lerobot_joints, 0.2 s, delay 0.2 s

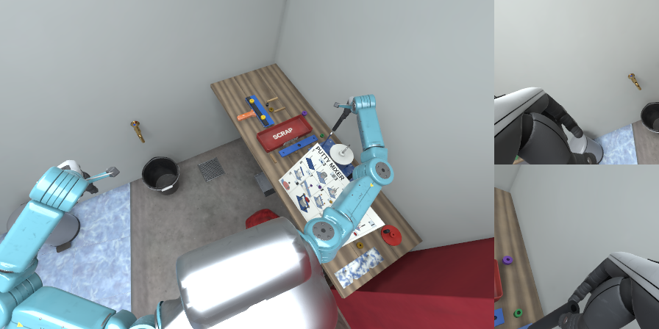R joints 72 77 -57 53 60 -62 30, 445 -758 294, 3 -4 -100, 60 -80 4, 6, tips 15 32 124, 16 60 126, 6 45 63. L joints 102 49 -59 112 68 -115 70, 459 263 485, 3 1 -100, -94 -34 -3, 14, tips 15 -26 124, 15 -67 125, 7 -43 74. Torso joints 423. Base. Camera 62 31 1107, 38 -27 -88, -46 -88 8
{"right_j1.pos": 72.1, "right_j2.pos": 77.1, "right_j3.pos": -57.1, "right_j4.pos": 52.8, "right_j5.pos": 59.9, "right_j6.pos": -62.0, "right_j7.pos": 30.1, "right_grip.pos": 6, "right_thumb_x.pos": 15.2, "right_thumb_y.pos": 31.6, "right_thumb_z.pos": 124.3, "right_index_x.pos": 15.6, "right_index_y.pos": 59.5, "right_index_z.pos": 125.6, "right_middle_x.pos": 6.3, "right_middle_y.pos": 44.9, "right_middle_z.pos": 62.5, "left_j1.pos": 101.5, "left_j2.pos": 48.5, "left_j3.pos": -58.5, "left_j4.pos": 112.4, "left_j5.pos": 68.3, "left_j6.pos": -115.4, "left_j7.pos": 69.9, "left_grip.pos": 14, "left_thumb_x.pos": 15.3, "left_thumb_y.pos": -26.4, "left_thumb_z.pos": 124.2, "left_index_x.pos": 15.2, "left_index_y.pos": -66.8, "left_index_z.pos": 125.0, "left_middle_x.pos": 6.6, "left_middle_y.pos": -43.4, "left_middle_z.pos": 74.2, "t1.pos": 423.1, "forward.pos": 0.0, "left.pos": 0.0, "turn_left.pos": 0.0}

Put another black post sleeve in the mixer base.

{"right_j1.pos": 70.7, "right_j2.pos": 76.8, "right_j3.pos": -57.4, "right_j4.pos": 52.3, "right_j5.pos": 60.3, "right_j6.pos": -60.4, "right_j7.pos": 30.6, "right_grip.pos": 0, "right_thumb_x.pos": 17.1, "right_thumb_y.pos": 47.8, "right_thumb_z.pos": 119.4, "right_index_x.pos": 18.1, "right_index_y.pos": 44.3, "right_index_z.pos": 120.3, "right_middle_x.pos": 6.3, "right_middle_y.pos": 44.9, "right_middle_z.pos": 62.4, "left_j1.pos": 101.5, "left_j2.pos": 48.5, "left_j3.pos": -58.5, "left_j4.pos": 112.4, "left_j5.pos": 68.3, "left_j6.pos": -115.4, "left_j7.pos": 69.9, "left_grip.pos": 14, "left_thumb_x.pos": 14.9, "left_thumb_y.pos": -26.2, "left_thumb_z.pos": 124.2, "left_index_x.pos": 15.1, "left_index_y.pos": -66.7, "left_index_z.pos": 124.9, "left_middle_x.pos": 6.6, "left_middle_y.pos": -43.5, "left_middle_z.pos": 74.4, "t1.pos": 423.1, "forward.pos": 0.1, "left.pos": 0.0, "turn_left.pos": 0.0}
